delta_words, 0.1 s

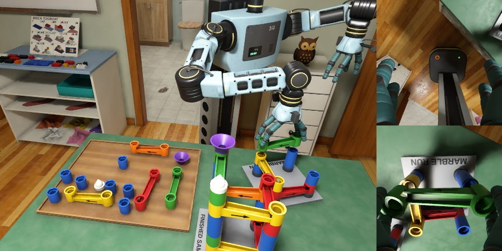R 310 503 684, 1 100 -1, 98 -1 20, 112, tips 18 -74 126, 19 73 127, -19 73 127, -19 -75 126. L 560 356 885, 0 100 0, -84 0 -54, 112, tips 19 66 131, 19 -66 131, -19 -66 131, -19 66 131. Base. Camera 661, 0 55 83, 100 -1 0

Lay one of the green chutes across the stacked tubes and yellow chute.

R right 0t499505502i501491504m501492503r501508504 L right 0 tipaway 0 B500500500
